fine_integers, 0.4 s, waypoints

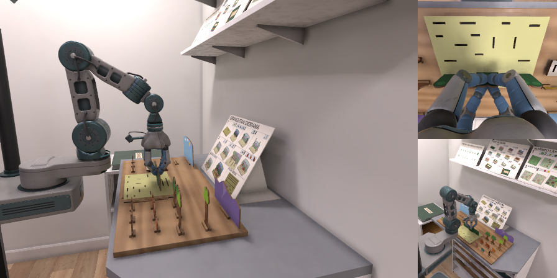R 443 -68 80, 2 1 -100, 81 58 2, 4, tips 0 -12 156, 12 0 157, 0 12 157, -12 0 157. Base. Camera 200 -1030 410, 42 88 -20, 90 -43 1
44270,-6751,8022,14324,27813,240,449,0,-1166,15647,1170,0,15672,0,1183,15700,-1186,0,15678,0,0,0

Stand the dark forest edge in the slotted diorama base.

44273,-6766,7102,14319,27803,243,0,0,612,14580,-1495,0,13785,0,-1584,13803,1515,0,13808,0,0,-5
